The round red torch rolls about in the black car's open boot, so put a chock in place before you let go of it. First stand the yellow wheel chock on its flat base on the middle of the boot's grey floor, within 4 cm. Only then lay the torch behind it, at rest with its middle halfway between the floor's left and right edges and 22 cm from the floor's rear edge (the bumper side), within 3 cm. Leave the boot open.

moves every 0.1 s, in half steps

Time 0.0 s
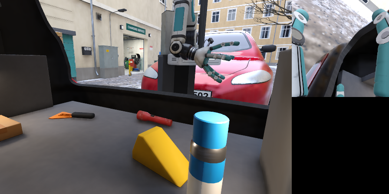C513 R592503431582528450443534425158t500410647i585472647m553573647r447573647l415472647e553390494

R500498502
Ri502499499l498499499
Ri510497495l490497495
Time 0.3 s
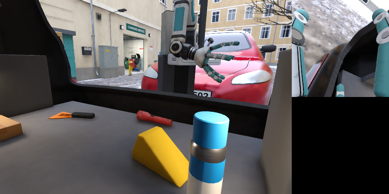C513 R592503431582528450443534425158t500410647i586472646m553573647r447573647l414472646e553390495

Ri519494489l481494489
Ri518494489l482494489
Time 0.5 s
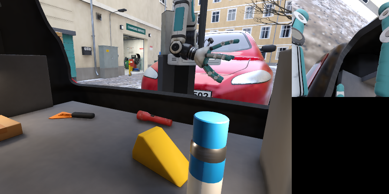C513 R592503431582528450443534425158t500410647i598468640m553573647r447573647l402468640e553390495

Ri516495489l484495489
Ri512496491l488496491
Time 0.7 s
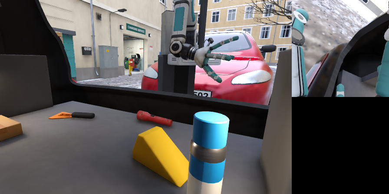C513 R592503431582528450443534425158t500410647i607465634m553573647r447573647l393465634e553390495

hold
hold
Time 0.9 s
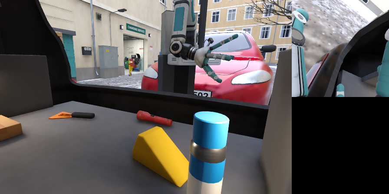C513 R592503431582528450443534425158t500410647i612463630m553573647r447573647l388463630e553390494

R498498500
R487498491508506499500t500504500m498497500r502497500
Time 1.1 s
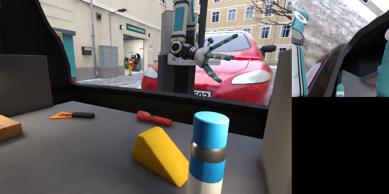C513 R591503431582528450442534426158t500410647i613463629m553573647r447573647l387463629e553390494

R476498480518510496500t500507500m496494500r504494500
R461496468529516493500t500510500m494492500r506492500
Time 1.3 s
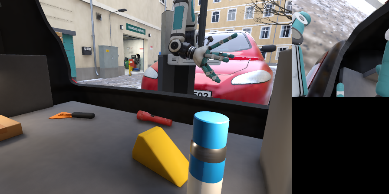C513 R588503428580531449440542432152t500416647i613463629m550568647r450568647l387463629e553390495

R450496459537522489500t500506500m499499500r501499500
R442496452541528488500t500508502i498501501m496494502r504494502l502501501
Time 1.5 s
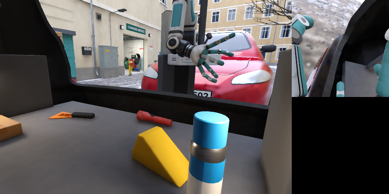C513 R582503423577536447436554444147t500420647i613463629m548566647r452566647l387463629e552389496

R440496450543530488500t500496500i500501500m500500499r500500499l500501500
R440496450542532486500t500498499i501500499m498498499r502498499l499500499
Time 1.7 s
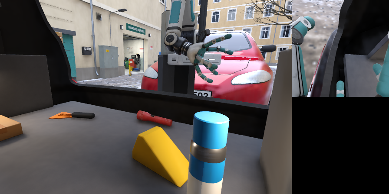C513 R576503417572541445434564461143t500420648i612464630m546564647r454564647l388464630e552389497

R440496450540532486500t500500499m499499499r501499499
R440496450540532484500t500504500m499498500r501498500
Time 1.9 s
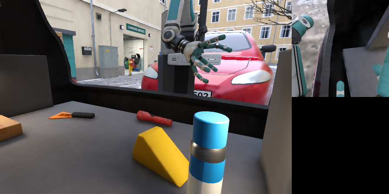C513 R571503413569545443434570475142t500420647i613464629m546564647r454564647l387464629e551389497

R440496450540534484500t500514502i497500502m493490502r507490502l503500502
R440496450538536483500t500501500i499500500m500499500r500499500l501500500
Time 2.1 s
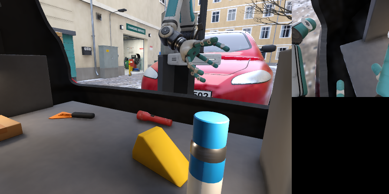C513 R563503406564551442437578499130t500428648i612464630m543559648r457559648l388464630e550389497

R442496450536536483500t500503500i499500501m498497500r502497500l501500501
R442496452536536483500t500495499i502500499m503504499r497504499l498500499
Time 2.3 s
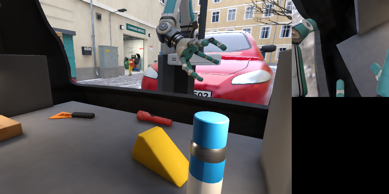C513 R557503400559555441443580517131t500426648i612463629m543559647r457559647l388463629e549390496

R442496452534538481500t500497499
R440494450532540481500t500497499
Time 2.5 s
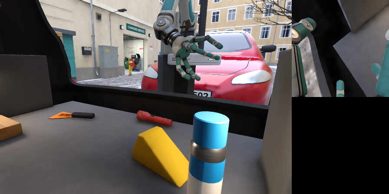C513 R551503395555558440452581535137t500423647i613463629m545562647r455562647l387463629e548391495

R442496450532540481500
R442496452532540481500
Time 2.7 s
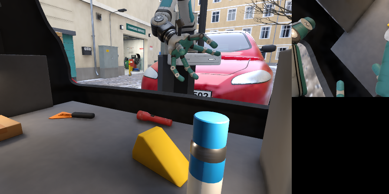C513 R544503389550562440464578551138t500423647i613464629m545562647r455562647l387464629e547393493

R442496452530540481500
R442496452528540479500
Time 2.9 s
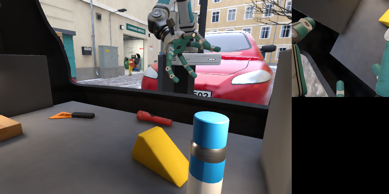C513 R538503384546565440478574564138t500423647i613464629m545562647r455562647l387464629e546395491

R442496452528542479500
R442496450526544480500
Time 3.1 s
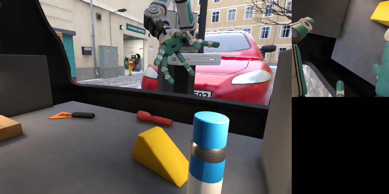C513 R532503378542568441494568573138t500423647i613464629m545562647r455562647l387464629e544398488

R444494451524544480500
R444496453524544478500
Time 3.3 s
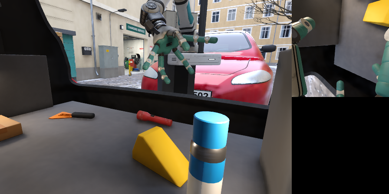C513 R525502372538571441511560579138t500423647i613464629m545562647r455562647l387464629e542401486

R444496453524544478500
R444496453522544478500
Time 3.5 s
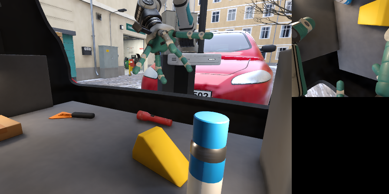C513 R519502367534573442528551581138t500423647i613464629m545562647r455562647l387464629e541405483

R444496453520544478500
R446496455518544480500
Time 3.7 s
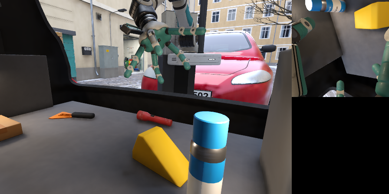C513 R513502362531575442545542579138t500423647i613464629m545562647r455562647l387464629e539410480

R450496457516540481500
R461496466513532485500
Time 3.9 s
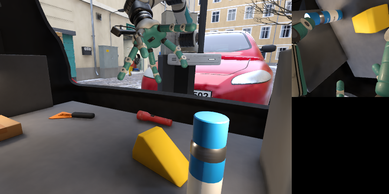C513 R508502357528577443558534574138t500423647i613464629m545562647r455562647l387464629e537415477

R472496477509524489500
R487496491
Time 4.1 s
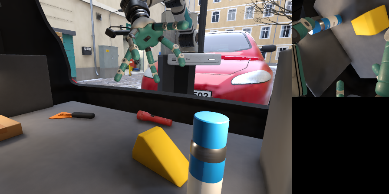C513 R505502355527578443565529570138t500423647i613464629m545562647r455562647l387464629e536419475

R498496500500504500500
hold
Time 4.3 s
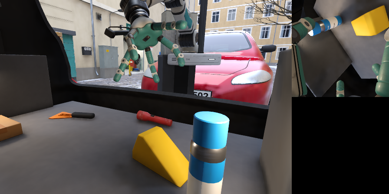C513 R505502355526578443565529570138t500423647i613464629m545562647r455562647l387464629e535419475

hold
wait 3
R502496504
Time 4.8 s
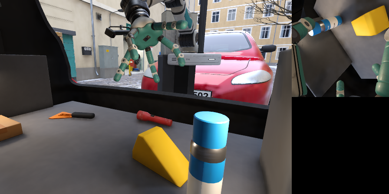C513 R505502355526578443565530570138t500423647i613464629m545562647r455562647l387464629e536419475

hold
R502496502
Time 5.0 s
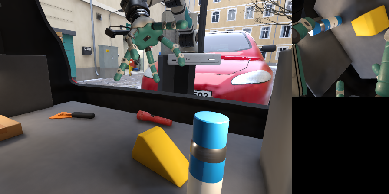C513 R505502355526578443565530570138t500423647i613464629m545562647r455562647l387464629e536419475

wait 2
R502500502
R502510502e500516500
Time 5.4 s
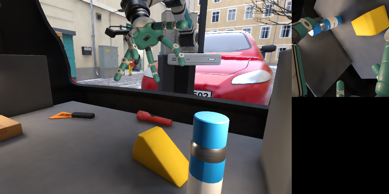C513 R505502355526578443565530570138t500423647i613464629m545562647r455562647l387464629e536419475

R502526502e500532500
R502540502e500544500
